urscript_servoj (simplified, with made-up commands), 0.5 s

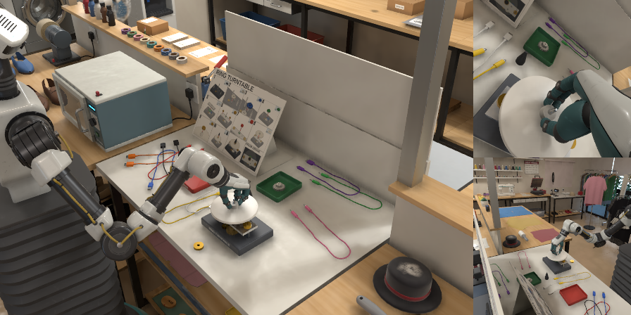R joints 18 30 110 34 -88 2, 504 -338 974, 0 1 -100, 99 17 0, 18, tips 15 29 124, 24 62 125, 7 63 124, -10 40 59, -21 40 53. Torso joints 390. Camera -87 -1423 1955, 41 73 -55, 86 -51 -5
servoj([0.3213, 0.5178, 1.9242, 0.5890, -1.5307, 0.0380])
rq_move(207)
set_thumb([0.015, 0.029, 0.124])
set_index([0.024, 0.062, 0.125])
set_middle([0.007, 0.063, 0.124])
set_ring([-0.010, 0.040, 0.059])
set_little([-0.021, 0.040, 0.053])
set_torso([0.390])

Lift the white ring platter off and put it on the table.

servoj([0.4236, 0.5783, 1.9780, 0.6663, -1.6614, 0.0987])
rq_move(246)
set_thumb([0.017, 0.044, 0.120])
set_index([0.023, 0.053, 0.122])
set_middle([0.006, 0.056, 0.122])
set_ring([-0.011, 0.042, 0.056])
set_little([-0.021, 0.041, 0.051])
